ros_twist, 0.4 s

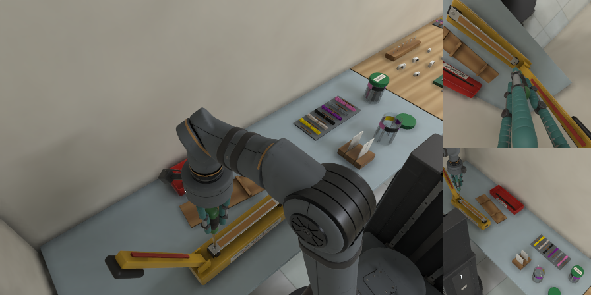R 261 -334 232, 0 0 -100, 9 100 0, 31. Base. Camera 452 -4 924, -38 -54 -75, -80 60 -4

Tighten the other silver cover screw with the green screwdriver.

twist: {linear: {x: -0.001, y: -0.006, z: -0.001}, angular: {x: -0.01, y: 0.01, z: 2.24}}
gripper: {position: 0.020}
cmd_vel: {linear: {x: 0.000, y: 0.000}, angular: {z: 0.000}}
